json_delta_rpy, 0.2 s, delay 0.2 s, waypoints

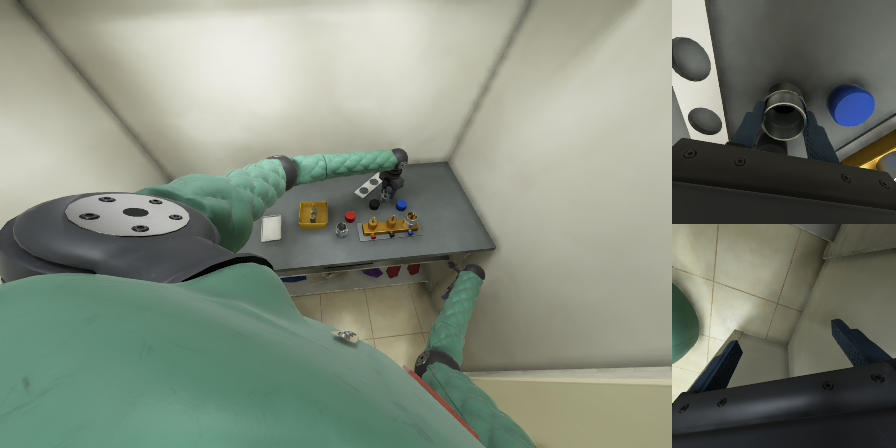R 732 -233 577, 0 0 -100, 95 -30 0, 110. L 884 250 847, 0 0 -100, -31 -95 0, 46. Base. Head 34 55. Camera 125 43 1678, 46 31 -83, 56 -83 0

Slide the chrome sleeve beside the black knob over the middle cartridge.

{"right": {"position": {"x": -0.1, "y": 0.0, "z": 0.4}}, "left": {"position": {"x": -2.5, "y": -1.7, "z": 25.5}, "rotation": {"roll": 0.2, "pitch": -0.3, "yaw": 5.4}, "grip": 0.33}, "base": {"forward": 0.3, "left": 0.1, "turn_left": 0.0}}
